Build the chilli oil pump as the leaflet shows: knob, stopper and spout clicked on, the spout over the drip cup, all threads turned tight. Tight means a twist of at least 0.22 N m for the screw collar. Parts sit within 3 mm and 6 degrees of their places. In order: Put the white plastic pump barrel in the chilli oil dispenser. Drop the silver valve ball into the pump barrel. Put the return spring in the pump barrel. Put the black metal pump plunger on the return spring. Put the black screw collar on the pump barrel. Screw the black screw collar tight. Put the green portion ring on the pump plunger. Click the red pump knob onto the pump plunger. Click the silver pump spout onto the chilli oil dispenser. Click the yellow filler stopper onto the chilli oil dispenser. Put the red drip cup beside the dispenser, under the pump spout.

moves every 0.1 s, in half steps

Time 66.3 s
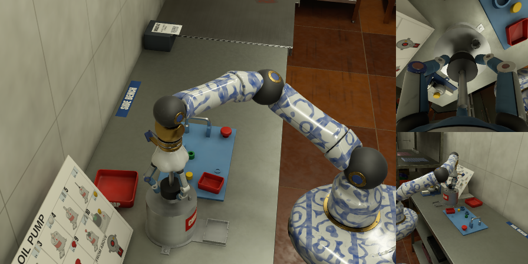C541 R492750479501600499598500519056t500465647i532518646m468518647e553704531

Rt500511497i488493496m513493496
Rt500521492i476486490m526486489
R502500499500506500500t500526488i469482484m532482483
R502498499500532500500t500523490i472484486m529484485
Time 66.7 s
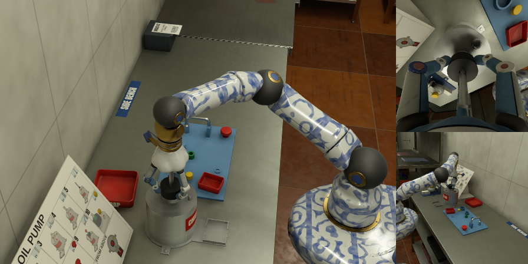C541 R492750479501600500598500521051t500468646i530516646m471517646e553704531

R501498502500562500500t500521492i474486488m527485488
R501498502500588500500m526485488
R503498501500604500500i473486488
R503498501500610500500i473487488
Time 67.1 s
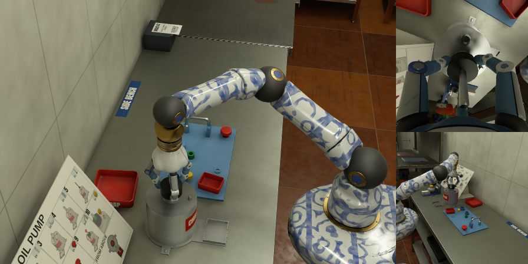C541 R492750479501600499593499464050t500468646i530516646m471517646e555700530

R503498501500610500500
R502498499502610499500
R502498499502610499500
R502498499500610500500
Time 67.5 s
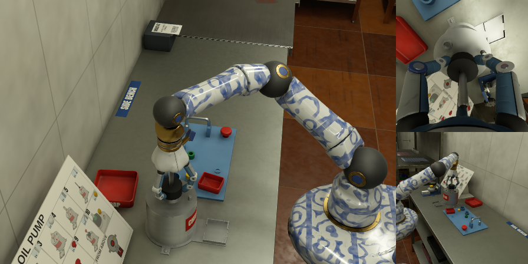C541 R492750479501600500538499407050t500468646i530517646m470517646e557695528

R502498499501610502500
R502498499500610500500
R502498499500610500500t500520492i474487489m525486489
R502498499500610500500
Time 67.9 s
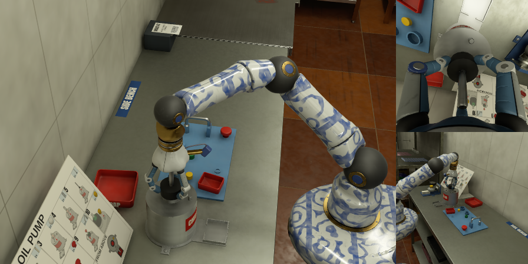C541 R492750479500600499459499409051t500468646i530517646m470517646e560690525

R501498497502610499500
R501496497502610499500
R501498497500610500500m526486488
R501498497500610500500
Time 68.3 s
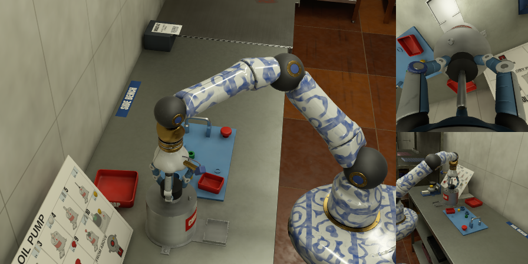C541 R492751479500600499406500466051t500468646i529517646m470517646e563685521

R499496498500610500500
R499496498500610500500e507490486
R499498498500610500500e503494492
R499496498500610500500t500521492i472489488m525484488e498498496
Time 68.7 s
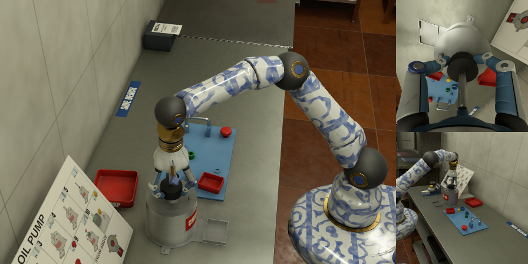C541 R492751479500600499410501544051t500468646i532513646m473521646e564682518

R499498498502606499500i469494488m522480488e499500498
R501500502500460500500i468500488m519473488e500500500
Ri467507490m515466489
hold
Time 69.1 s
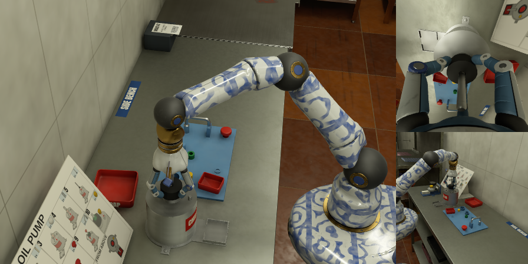C541 R492751478500600499412501547050t500469646i527514645m468521646e564682518

Rt500519493i475497490m525475487
hold
R504500509500504500500t500517494i477498491m525477488
R504500509500512500500
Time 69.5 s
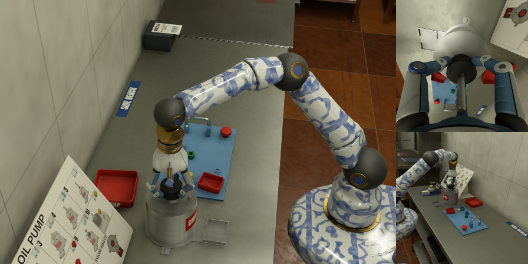C541 R492751478500600499412500547050t500469646i526515645m467520646e564682518

R504500509499520498500i478499492m524476489
R504500509499526498500t500516494i477500491m523475488e498506510
R504500509500528500500i476502491m521474488e500508513
R501498502500498500500i476504492m519473489e501498497
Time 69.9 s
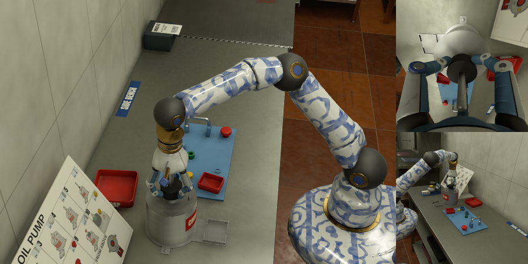C541 R492751478500600499420501560050t500469646i529512646m471523646e563683518

Ri475506492m517471489
hold
hold
hold
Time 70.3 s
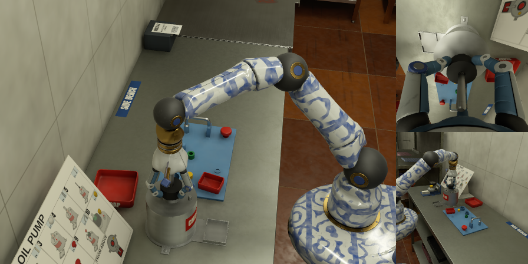C541 R492751478500600500416501554050t500469646i527514645m468522646e563682517

Rt500513496i482499494m521478491
Rt500506498i493500498m508491497
Rt500501500i502497500m500501500
Rt500500499i502498500m499501500
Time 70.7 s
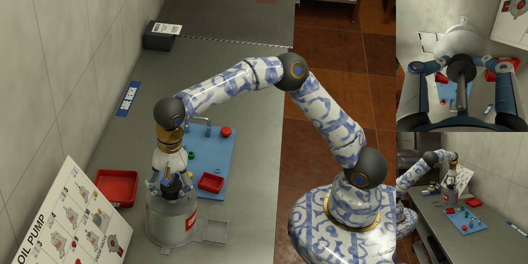C541 R492750478500600499417501555053t500467646i527517646m468523646e563682517

Rt500499499i503498500m498500500
Rt500499500m497500500
Rt500496500i505500500m495501500
Rt500488500i511506500m491503500
Rt500488500i512508500m492502500
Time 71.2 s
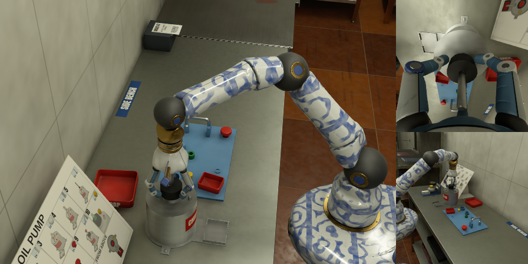C541 R492750478500600499417501555064t500461646i534517646m463524646e564682517

Ri508506500m495500500
Ri503503500m499499500
Rt500499501i500501501
hold
Rm501499500
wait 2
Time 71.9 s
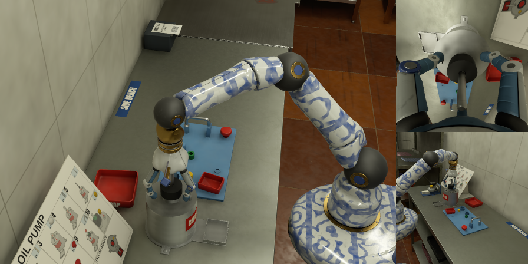C541 R492750478500600499417501555078t500453647i541523647m459524646e564682517

R500482500500498500500
R500464504500492500500
R506450526500482500500
R511446552500474500500
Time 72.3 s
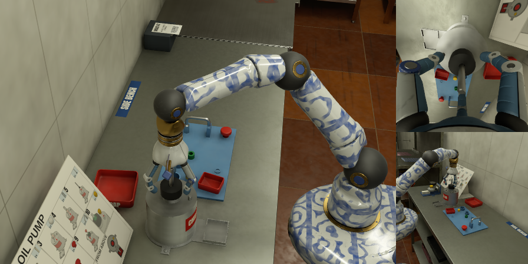C541 R492745479500600499414501552078t500453647i541523647m459524646e565681518

R514454573500468500500
R515468579500464500500t500503500i497499500m502499500
R516486581500462500500t500509500i493496500m507496500
R516498585500462500500t500512500i490494500m510494501
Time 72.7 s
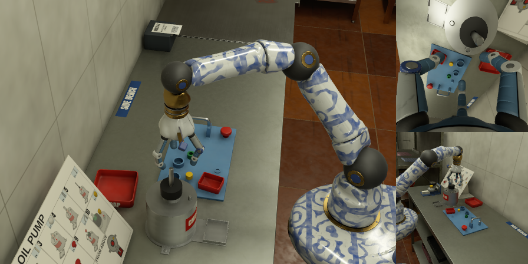C541 R495737496500600499403500526072t500457647i538522647m461522646e572679526

R516510585500464500500t500513499i489494499m510494500
R514520582500464500500t500512500i489494500m510494500
R515530579502462499500t500506500i495497500m505497500
R514536577502462499500t500504500i496497500m505497500
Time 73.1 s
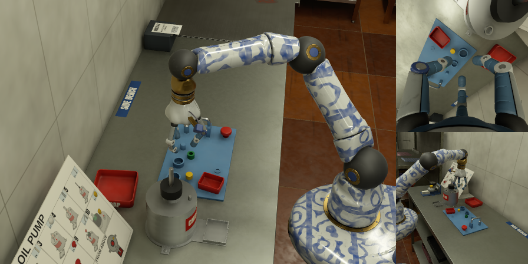C541 R498741514500600499400500499044t500471647i526515647m473516647e577681536

R513540575500462500500t500503499i497498499m503498499
R512544572500462500500t500512496i486492495m514492495
R513550569502462499500t500503499i496498499m504498499
R512552567502464499500t500509497i488493495m512493495
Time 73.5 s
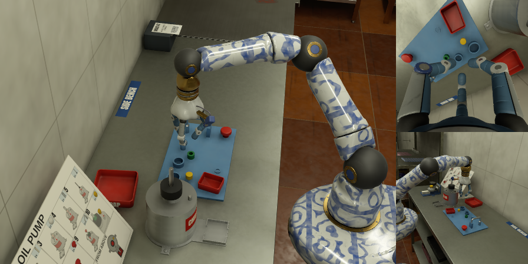C541 R500749528500600499403499474028t500478645i519511644m480511644e581687546

R510556564500464500500t500494502i505503502m495503502
R510560559500462500500
R508564554501462502500
R507568548501466502500
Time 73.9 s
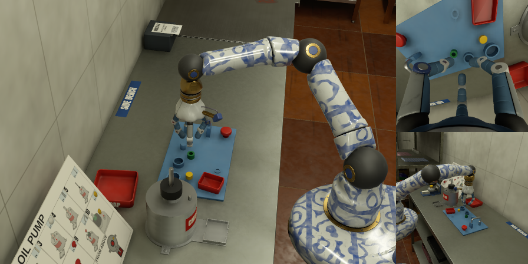C541 R502763542500600499416499446035t500474646i522512646m478513646e584694555

R507566534500474500500i502501501
R504560522502482499500
R502542510
R502524504
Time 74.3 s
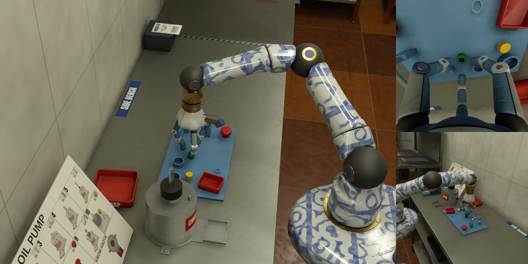C541 R503775548500600499425499434037t500473646i523513647m477513646e584700559

R500510500500500500500
hold
R500500500
hold
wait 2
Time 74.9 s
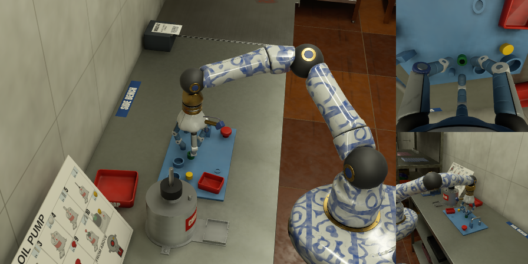C541 R503777548500600499425499434037t500473646i523513647m477513646e584701559

R500508500
R500518500
R500528500
R500532500t500502500i497499500m501499500
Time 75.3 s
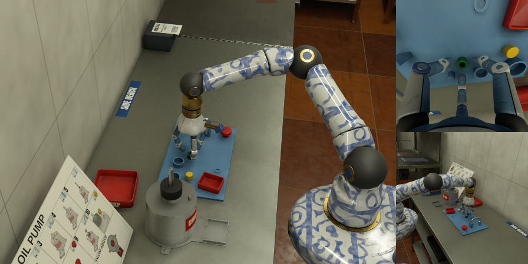C541 R503781548500600499425500434037t500473646i523513647m477513646e583702560

R500528500499498503500t500504500i495497500m503498500
R500518500t500504500
R501508502500500500500t500504501i496497500m503498501
Rt500504501m503498501
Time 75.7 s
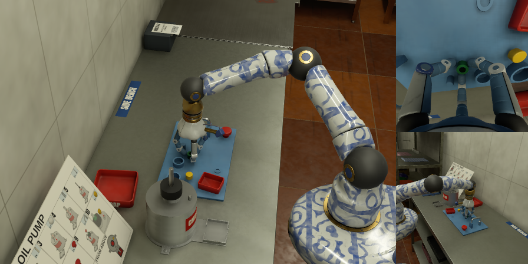C541 R503785548499600499425499434028t500478647i518510647m480511647e583704561

Rt500501500i499500500m501499500
Rt500507497i491495496m509495496
Rt500513494i483490492m516491492
Rt500516492i479488488m520489489
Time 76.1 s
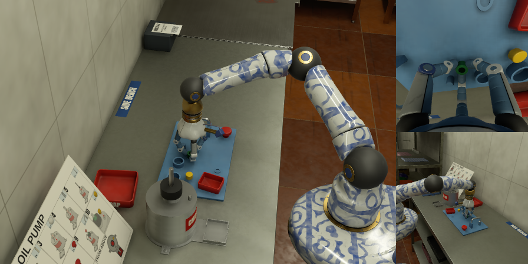C541 R503785548499600499425499434018t500483645i514508645m485508645e583704561

hold
Ri482490489m517491490
hold
hold
R500480496
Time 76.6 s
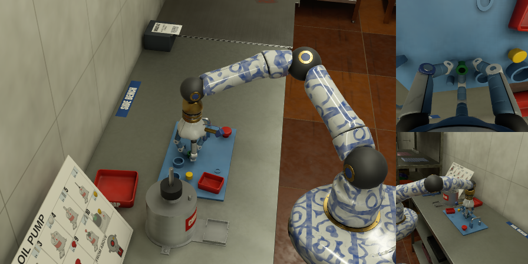C541 R503785548499600499425499434017t500483645i514507645m485508645e583704561

R500460491
R495436476500498500500
R492420460500496500500
R489412448500494500500
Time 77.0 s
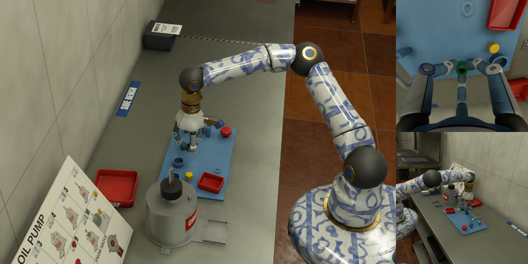C541 R502770542499600499426499432017t500483645i514507645m485508645e583699557

R491412443500494500500
R489414439500494500500
R486418433500494500500
R485420432499492498500
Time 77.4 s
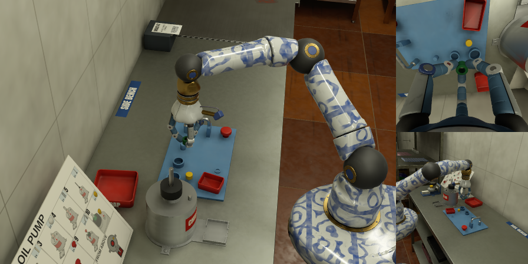C541 R500752528499600500429499429017t500483645i514507645m485508645e581691550

R486422429499494498500
R487426426500494500500
R488430424500494500500
R487434420500494500500
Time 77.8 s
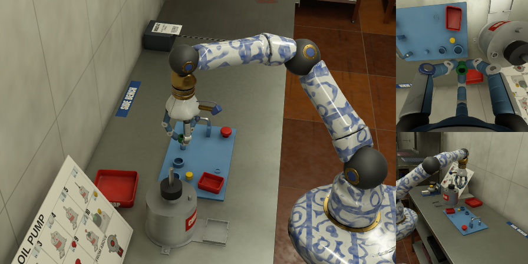C541 R497736513499600500433499426017t500483645i514507645m485508645e575686540

R484438415500494500500
R484444410500494500500
R485452408500494500500
R485464408500494500500
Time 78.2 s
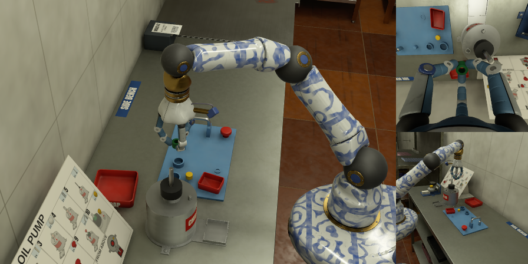C541 R494725493499600500436500423017t500483645i514507645m485508645e568683528

R487476411500494500500
R489496430
R492514451498498501500
R495520476t500513494i481491489
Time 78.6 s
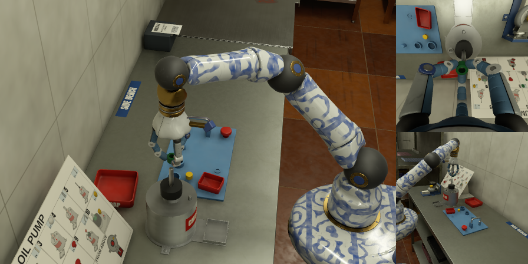C541 R492725480500600500438499421017t500483645i514508645m485508645e562684519

R498518492
hold
hold
R500500500
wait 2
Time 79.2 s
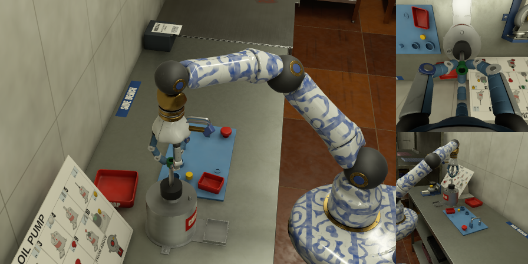C541 R492727479499600499438499421017t500483645i513508645m485508645e561685519

hold
R500502500
R500506500
R500510500501500497500
R500512500
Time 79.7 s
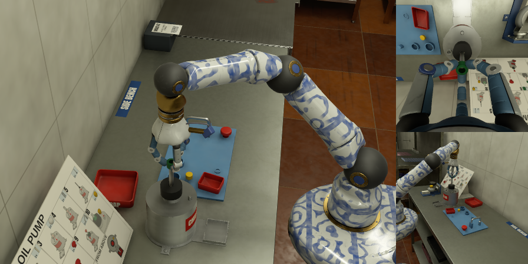C541 R492728479500600500438500421017t500483645i513508645m485508645e561685519

R499510498
R500508500
R500508500
R500508500
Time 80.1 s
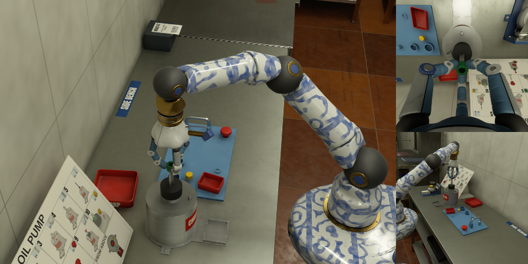C541 R492731479501600500438500421017t500483645i513508645m485508645e561686520

hold
hold
hold
R500514500
R500532500
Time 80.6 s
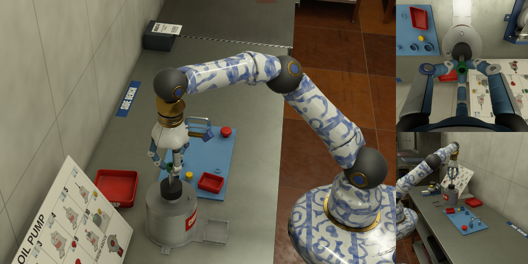C541 R492732479500600500438500421017t500483645i513508645m485508645e561686520

R500550500
R500558500
R500548500
R502530499t500510496i486492492m513493493
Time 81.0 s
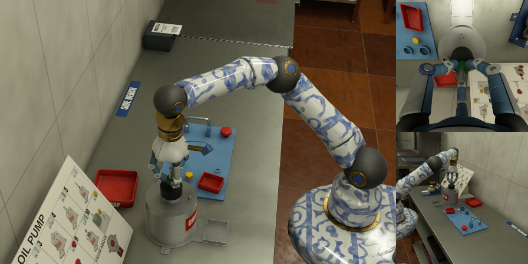C541 R492743479501600500438500421017t500483645i513508645m485508645e560689524

R503514501t500503499i495497498m505498498
Rt500499500i501500500m499500500
R500500500i501501500m499501500
Rt500499500i501501500m499501500
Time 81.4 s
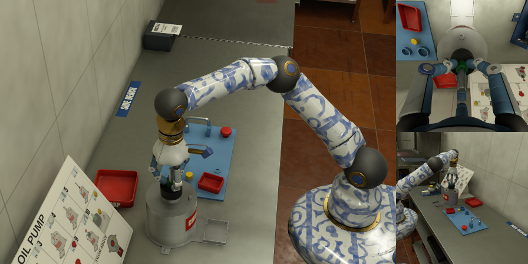C541 R492745479501600500438500421021t500481646i515509646m483509645e560689524

R500500500t500499500m499501500
Rt500499499i501501499
hold
hold
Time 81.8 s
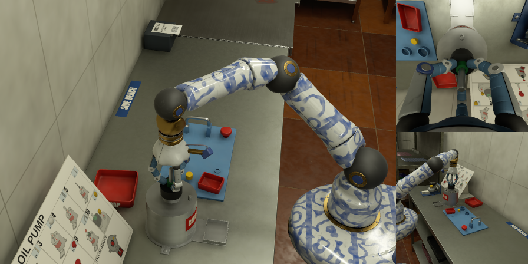C541 R492745479501600500438500421024t500480645i517510645m482510646e560689524

Rt500498501i503501501
Ri503501501m499501500
Rt500498501i503501501m498501501
Rt500498501i502501501
R500496500m499501501
R502482504
R507468510t500497500i503502500m497502500
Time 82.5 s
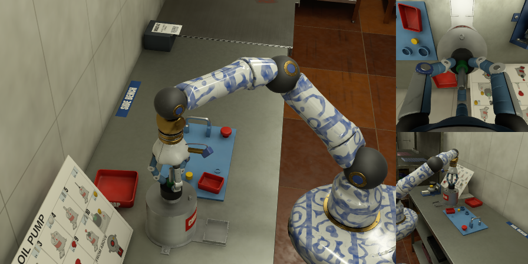C541 R492744479501600500438500421029t500477647i520511646m480511646e560689524

R523466529499504503500t500491500i507505500m493504500
R542472551499510503500t500488500i510506500m490506500
R556486576500514500500t500491500
R563500587499516498500
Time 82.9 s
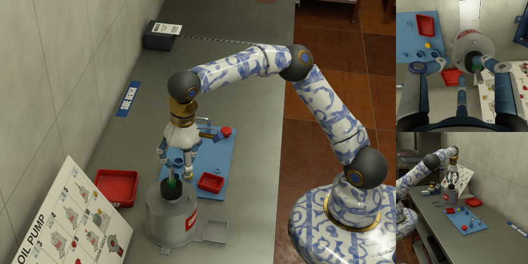C541 R500738490499600499434499425050t500466647i528516647m472516647e571683531

R564512594499518498500
R562518594501518497500
R558522594501518497500
R554526596499518498500
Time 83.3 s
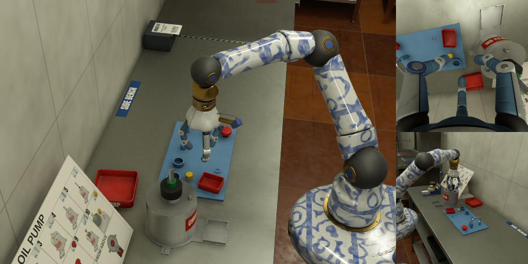C541 R511741507499600499425499433053t500465647i530517647m470517647e588679543

R551528598500518500500
R546530598500518500500
R542532598501518497500
R539534601501518497500
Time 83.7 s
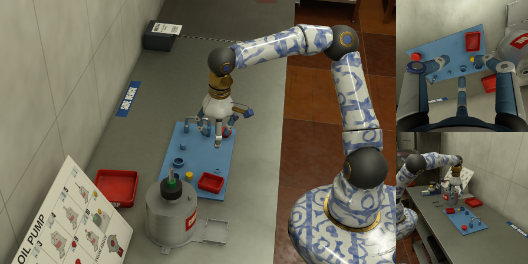C541 R522748530499600499416499445053t500465647i530517647m470517647e602680550

R533538602502520499500
R528540602500518500500
R525542601500518500500
R521546601502518499500
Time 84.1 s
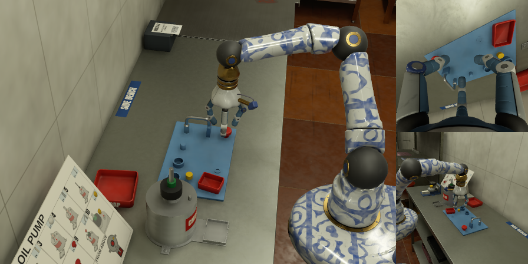C541 R528755549499600498410499456053t500465647i530517647m470517647e610685556

R517550598502518499500
R512554592502518499500
R509554575502512499500
R505552553503508501500
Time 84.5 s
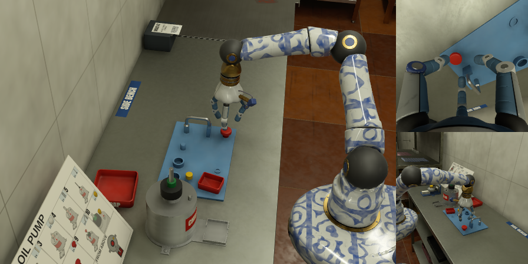C541 R531768571500600498405499468054t500465647i530517647m470517647e612692562

R502540528
R501524511
R500510500
hold
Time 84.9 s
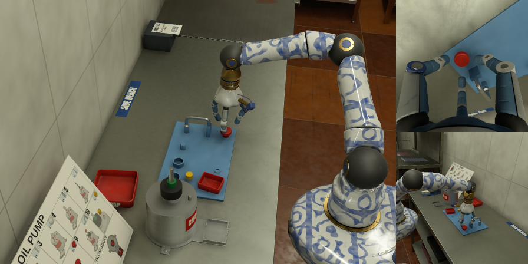C541 R531774575499600499405499470054t500465647i530517647m470517647e611694564

R500500500500500500500
hold
hold
R500508500
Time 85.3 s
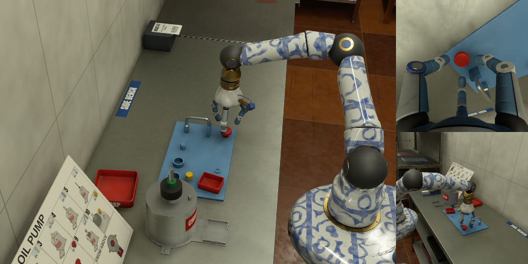C541 R531774575499600499405499470054t500465647i530517647m470517647e611695564

R502520499
R502530499
R502534499t500503500i498499500m502499500
R502528499t500508500i493496500m507496500
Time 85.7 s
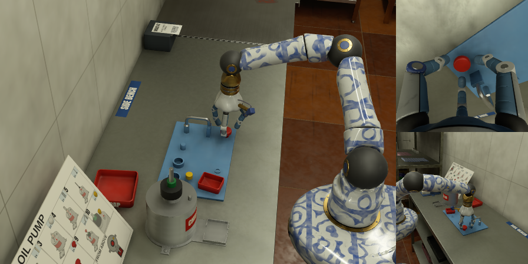C541 R532778575499600499405499470053t500465647i530517647m470517647e611697565

R500518500t500503499i496498499m504498499
R500508500t500513495i483490493m517490493
R500502500t500504500i497498500m503498500
Ri499499502m501499502
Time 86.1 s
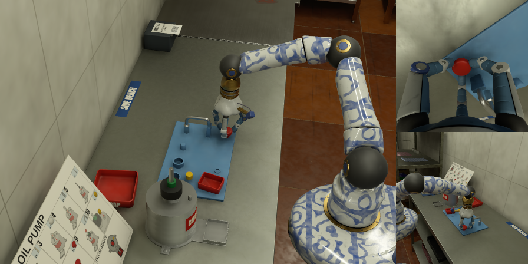C541 R532782575499600499405499470033t500474645i521512644m479512644e611698566

Rt500505499i493496498m507496498
Rt500517492i476487486m523487487
Rt500527485i466481475m534481475
hold
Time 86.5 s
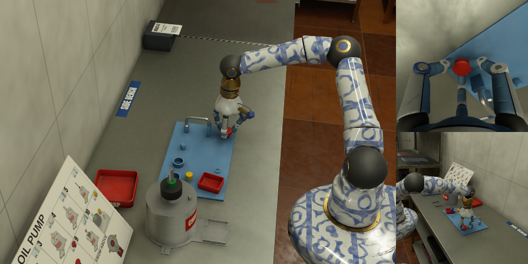C541 R532782575499600499405499470030t500476645i520511645m480511645e611698566

Rt500525486i469482477m532483477
hold
Ri469481477
hold
hold
